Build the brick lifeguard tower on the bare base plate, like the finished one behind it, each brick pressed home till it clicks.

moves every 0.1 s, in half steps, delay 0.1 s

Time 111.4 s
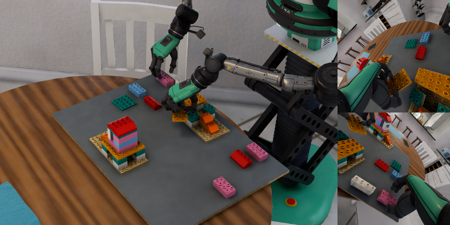C538 R498777659500600501420501440040t515519624i524574625m506574626r490540566l479539559e524698753 L512766590500600499599500486020t517477607i517430608m506455564r490458557l478458552e614715554

L549476536501580501500t500492497i501508497r500499499
L549486536503580500500
L547498535501580499500t500491497m500500499
L543522530501570499500
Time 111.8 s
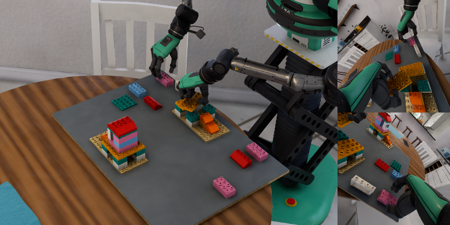C538 R498777659500600501420501440040t515519624i524574625m506574626r490540566l479539559e524698753 L522763597499600499576500435020t517477607i517430608m506455563r490457556l478458551e618714552

L535540527501558499500e494516508
L522544517501536499500t501493498e494514508
R500498500 L508534506t501495499i501505499
L503520500t501496499i501504499m500500501
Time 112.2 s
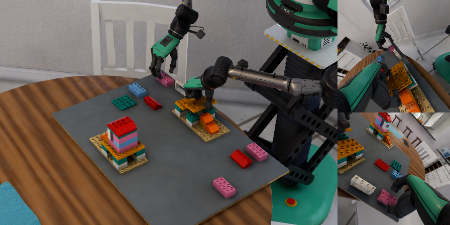C538 R498777659500600501420501440040t515519624i524574625m506574626r490540566l479539559e524697753 L527770601499600500555500417020t517477607i517430608m506455562r490457556l478458551e617717553

L501508501t500496499m500501502r500500501l500500501
hold
hold
hold
hold
